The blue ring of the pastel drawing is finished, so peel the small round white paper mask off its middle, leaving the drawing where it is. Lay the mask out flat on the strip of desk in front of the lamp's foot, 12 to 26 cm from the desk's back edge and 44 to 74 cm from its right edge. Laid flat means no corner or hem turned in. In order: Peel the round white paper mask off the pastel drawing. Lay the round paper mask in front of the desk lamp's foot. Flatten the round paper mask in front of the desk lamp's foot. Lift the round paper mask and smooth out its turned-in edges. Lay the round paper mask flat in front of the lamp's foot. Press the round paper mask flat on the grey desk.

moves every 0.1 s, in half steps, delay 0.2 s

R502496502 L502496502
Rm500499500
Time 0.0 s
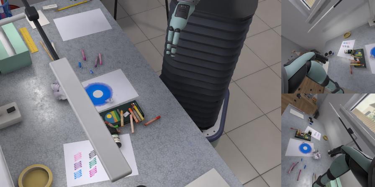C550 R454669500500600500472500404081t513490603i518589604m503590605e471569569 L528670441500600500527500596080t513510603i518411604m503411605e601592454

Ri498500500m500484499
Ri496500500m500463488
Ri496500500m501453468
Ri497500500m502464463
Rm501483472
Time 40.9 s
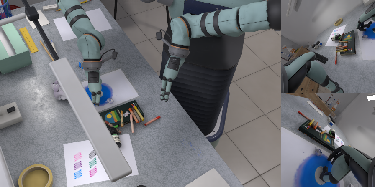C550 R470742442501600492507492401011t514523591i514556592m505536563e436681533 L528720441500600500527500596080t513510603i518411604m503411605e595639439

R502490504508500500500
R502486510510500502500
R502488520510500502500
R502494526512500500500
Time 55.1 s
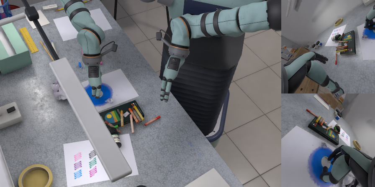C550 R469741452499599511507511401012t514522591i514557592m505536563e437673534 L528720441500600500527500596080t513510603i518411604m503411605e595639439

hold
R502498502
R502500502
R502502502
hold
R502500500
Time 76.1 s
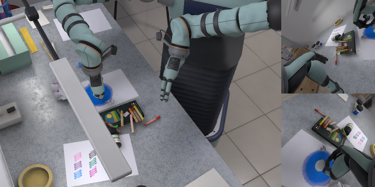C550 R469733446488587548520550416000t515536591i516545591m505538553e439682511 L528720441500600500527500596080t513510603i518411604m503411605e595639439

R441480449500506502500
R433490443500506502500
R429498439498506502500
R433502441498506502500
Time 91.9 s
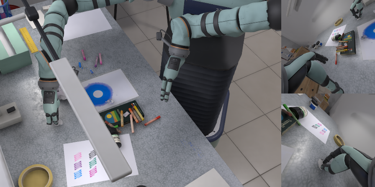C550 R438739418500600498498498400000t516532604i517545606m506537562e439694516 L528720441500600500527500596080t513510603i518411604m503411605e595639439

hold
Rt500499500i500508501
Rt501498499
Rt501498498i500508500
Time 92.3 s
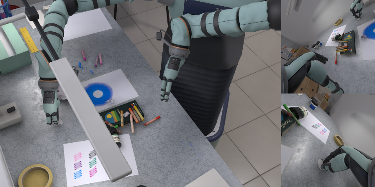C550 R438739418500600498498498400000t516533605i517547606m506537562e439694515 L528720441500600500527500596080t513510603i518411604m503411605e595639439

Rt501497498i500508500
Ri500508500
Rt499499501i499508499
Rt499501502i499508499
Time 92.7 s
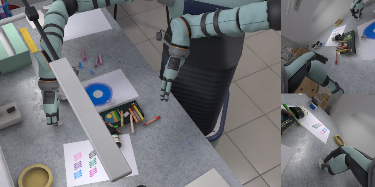C550 R438739418500600498498498400000t517531603i517552605m506537562e439694516 L528720441500600500527500596080t513510603i518411604m503411605e595639439

Ri500508499
Rt499502502i501508501
Rt498503501i501504502
Rt497503500
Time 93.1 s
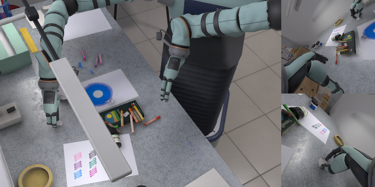C550 R438739418500600498498498400004t516532605i517561604m506537562e439694515 L528720441500600500527500596080t513510603i518411604m503411605e595639439

Rt497502499i500499501
Rt496497499
Rt496488500i500499500
R502500500t497487500
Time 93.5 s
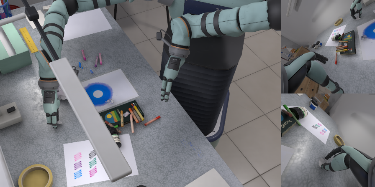C550 R438739418500600499498499400004t515533605i517563606m506537562e439694515 L528720441500600500527500596080t513510603i518411604m503411605e595639439

R500498502t499488499
R502496504t502496499
R502492504t503507498
R502486502t500510498
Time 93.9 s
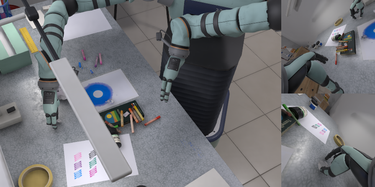C550 R438739418500600499498499400013t514524604i517562606m506537562e438694515 L528720441500600500527500596080t513510603i518411604m503411605e595639439

R502482502t494509498
R502482502t492505498
R502478500
R504478500
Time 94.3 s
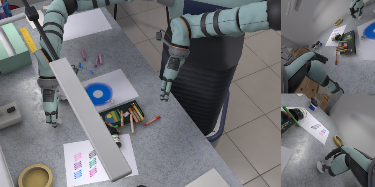C550 R438736418500600499498499400004t510533602i517562606m506537562e438693516 L528720441500600500527500596080t513510603i518411604m503411605e595639439

R504484502
R502492502
hold
hold
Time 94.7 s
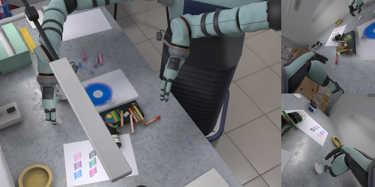C550 R438734418500600499498498400002t508534601i517562606m506537562e438692516 L528720441500600500527500596080t513510603i518411604m503411605e595639439

R502502500502502500500t501489503i497511498
R502506500504506500500t503478502i495510489
R502508500504508500500t505478496i496504486
R502508500504508500500t504483488i498498489
R502508500504508500500t502491488i500493495
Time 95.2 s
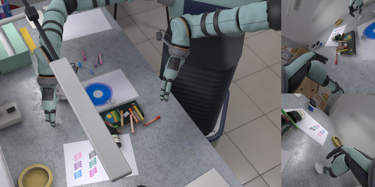C550 R438735418500600500495500400019t509521603i514569600m506537562e438692514 L528720441500600500527500596080t513510603i518411604m503411605e595639439

R500508500504508500500t501499492i501491499
R502508502504506500500t501506496i501489499
R502510502504506500500t502511499i501494500
R502510500t502511499i501495499
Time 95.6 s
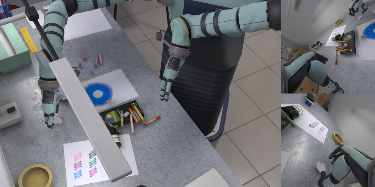C550 R437738418500600504489504401025t513511592i514561592m506537562e439693513 L528720441500600500527500596080t513510603i518411604m503411605e595639439

R502506500502502500500t501508500i501497500
R502502502t500505500i500497500
Rt499498499i500495498m500500499
Rt500497500i500499500m499500500
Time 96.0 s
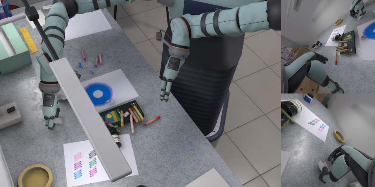C550 R437740417501600506487506401010t515523591i515555591m506537562e439694512 L528720441500600500527500596080t513510603i518411604m503411605e595639439

Rt500501500
Rt501505498i501495498m500500499
Rt500501500i500501501m500500501
Rt500501500i500499500m501500500
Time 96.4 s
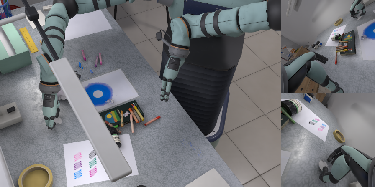C550 R437740417501600506487506401009t514523591i515553591m505537562e439694512 L528720441500600500527500596080t513510603i518411604m503411605e595639439

R502500500i499503501m500500501
R502502498
R502502500
R502502500
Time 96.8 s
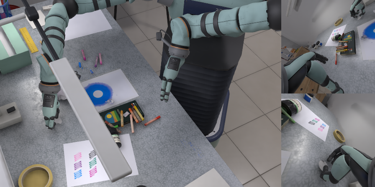C550 R437741417501600506487506401007t515525590i515553591m505536562e439695512 L528720441500600500527500596080t513510603i518411604m503411605e595639439

hold
R504498502
hold
hold
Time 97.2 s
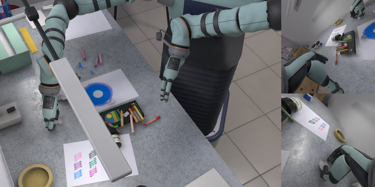C550 R437742417501600506487506401007t515525590i515554591m505536562e440695512 L528720441500600500527500596080t513510603i518411604m503411605e595639439

hold
R502496504498502502500
R502496506494502502500
R502498506492502500500
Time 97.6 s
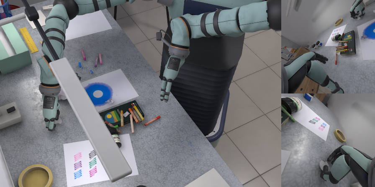C550 R437742417500600505486505401007t515525590i515554591m505536562e439695512 L528720441500600500527500596080t513510603i518411604m503411605e595639439

R502498504492500500500
hold
hold
hold
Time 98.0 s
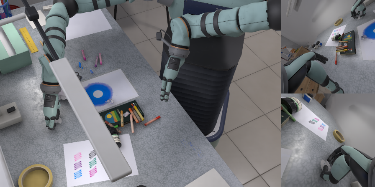C550 R437742418500600500486500401007t515525590i515554591m505536562e439695515 L528720441500600500527500596080t513510603i518411604m503411605e595639439

R504496504t500505500i500495500
R504496508
R502496508
R502496506i501495500
R504496506t500502500i501495500
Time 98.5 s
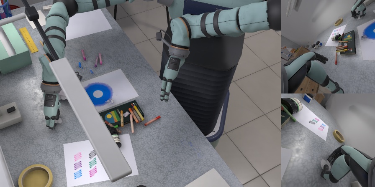C550 R438742418500600500486500401002t515529590i515550592m505536562e439695516 L528720441500600500527500596080t513510603i518411604m503411605e595639439

R504496506i501495500
Rt500503500i500495500
Rt500504500i500495499
Rt500504500
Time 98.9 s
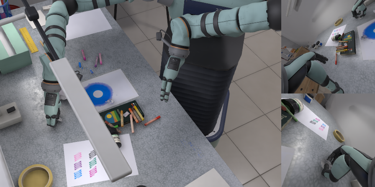C550 R438742419500600500486500401000t515531590i516545592m505536562e438694516 L528720441500600500527500596080t513510603i518411604m503411605e595639439

Rt500504500i501495499
Rt501503498i501496498
Rt502511493i503489492m500500498
R502498502t503518488i504483486m500500497
Rt503519487i504482485
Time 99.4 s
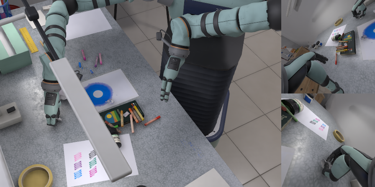C550 R438742419500600501486501401000t515532591i516543592m505536562e438694516 L528720441500600500527500596080t513510603i518411604m503411605e595639439

Rt503519487m500500497
Ri504483486
Rm500500497
hold
Rm500500497
R502494502
R504480502m500500498
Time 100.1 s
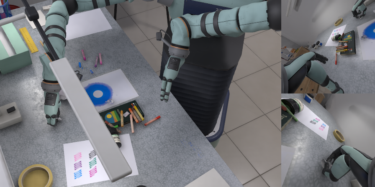C550 R438742419500600501486501401000t515533590i516542591m505537556e438694516 L528720441500600500527500596080t513510603i518411604m503411605e595639439

R508464500498502500500m500500498
R520446496496504500500
R532434493496508496500m500501498
R546432487492518492500
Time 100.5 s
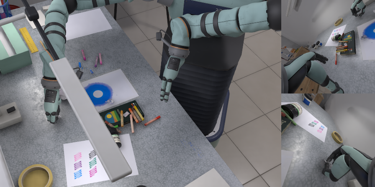C550 R440736419500600499484499401000t515533590i516542591m505537554e438691516 L528720441500600500527500596080t513510603i518411604m503411605e595639439

R558438481486524490500
R564444481486526488500
R568446481486528486500
R568446481484528486500
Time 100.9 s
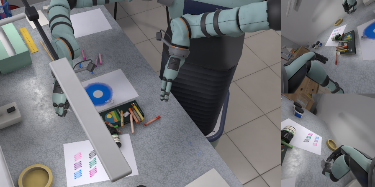C550 R451722415507599490468493406000t514533590i516542592m505538553e438688513 L528720441500600500527500596080t513510603i518411604m503411605e595639439

R568448481484528486500
R570450481486528486500
R572450481486526488500
R570456481486526488500
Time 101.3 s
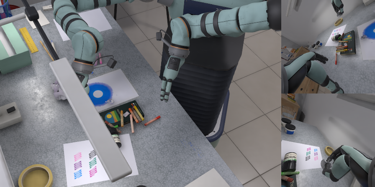C550 R467711409514596477447487416000t514533590i516542592m505538553e440687505 L528720441500600500527500596080t513510603i518411604m503411605e595639439

R564462485488524490500
R552472491490518492500
R536478493492512494500
R518488496
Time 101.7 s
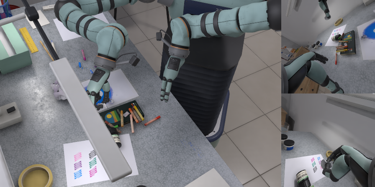C550 R480704405516592465432485428000t514533590i516542592m505538553e445687495 L528720441500600500527500596080t513510603i518411604m503411605e595639439

R508494500
hold
hold
hold
hold
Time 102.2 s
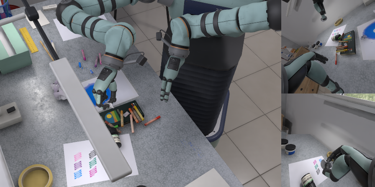C550 R482702404516592464430484430000t514533590i516542592m505538553e446687493 L528720441500600500527500596080t513510603i518411604m503411605e595639439

Lm500501500
Li498500500m500516499
Li497500500m500537488
Li496500500m501547468
Li497500500m502536463
Li498500500m501517472
hold
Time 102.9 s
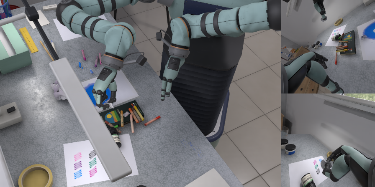C550 R482702404516592464430484430000t514533590i516542592m505538553e446687493 L528720441500600500527500596065t513510603i514411604m504454585e595639439

Lm500502494
Li500501500m500500496
L502494490504504508500t500494501i500506501
L505488470508508518500t500489501i500511501
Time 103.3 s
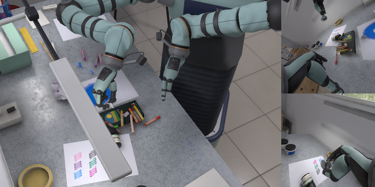C550 R482702404516592464430484430000t514533590i516542592m505538553e446687493 L528720441500600500527500596060t513511603i513411604m505464565e595639439

L507484456512510526500t500488501i500514501
L507482452514512528500t500487500i500513500
L507482450513512530500t500488500i500513500
L505482452511512530500t500488500i500512500
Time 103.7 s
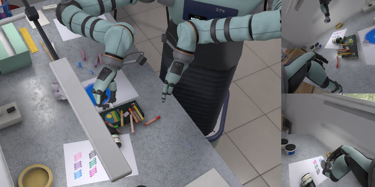C550 R482702404516592464430484430000t514533590i516542592m505538553e446687493 L528718434486599507534498594043t513499605i513424605m505463563e610645430

L505484452511512530500t500487500i500512500
L507484450513512530500t500489500i500512500
L507484450513512530500t500491500i500510500
R502496502 L505484452513512530500t500491500i500505500
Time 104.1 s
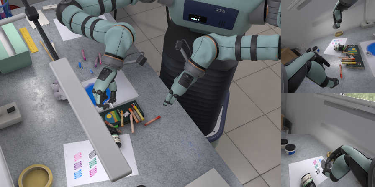C550 R482702404516592463430484430000t514533590i516542592m505538553e446687493 L528715423466592519543497590021t513485605i513439605m505463563e627656425

L501484452513514530500t500498499i500504499
L499482452513514530500t501487496i502515495m500500498
L493480454513512530500t500497500i500501500m501500500
L485480458512510528500t501492498i501506498m500500499
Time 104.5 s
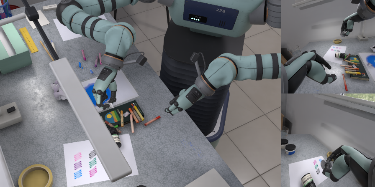C550 R482702404516592464430484430000t514533590i516542592m505538553e446687493 L528711412450580533553498585009t513477604i513447605m505463562e636664424

L475476458512510528500t499504502i498493503m500500501
L463470457511512530500t500499500i500501500
L453470459511512530500t500491497i501509497m500500498
L447470465511512530500t500502501i500497501m500500501
